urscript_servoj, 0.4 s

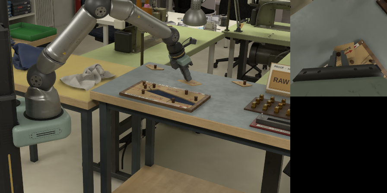R joints 37 34 34 93 -23 33 3, 669 -118 72, 44 1 -90, 3 -100 0, 13. Torso joints 455. Base. Camera -418 -1799 768, 43 82 -37, 89 -45 2
servoj([0.6479, 0.5871, 0.5963, 1.6305, -0.4039, 0.5789, 0.0579])
rq_move(224)
set_torso([0.455])
set_base([0.000, 0.000, 0.0000])

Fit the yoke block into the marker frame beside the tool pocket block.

servoj([0.9265, 0.3575, 0.8149, 2.0377, -0.2731, 0.4242, -0.1113])
rq_move(255)
